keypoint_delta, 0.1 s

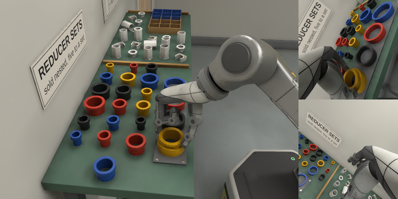R 88 155 783, 0 100 0, -100 0 2, 104, tips 9 -10 133, 25 112 135, 7 113 135, -11 113 131. L 47 426 431, -17 96 -23, 81 0 -58, 33, tips 13 -16 134, 16 -83 135, 7 -48 68, -11 -47 60. Camera 469, 0 61 79, 100 0 0

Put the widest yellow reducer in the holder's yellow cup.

R500500500500500500500500500 L500502501504500495496501500t500501500i500499500m500500500r500500500
